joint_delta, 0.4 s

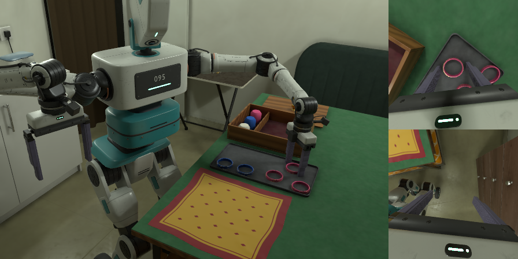R joints 40 107 -17 122 115 -103 26, 277 -426 228, 0 0 -100, 0 -100 0, 128. L joints 93 50 -105 77 -85 78 -90, 537 353 18, 0 0 -100, 90 -44 0, 80. Torso joints 289. Base. Camera 1089 -714 766, -64 61 -47, 68 74 3

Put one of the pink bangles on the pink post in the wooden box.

L500500500500500500500492 B500500500
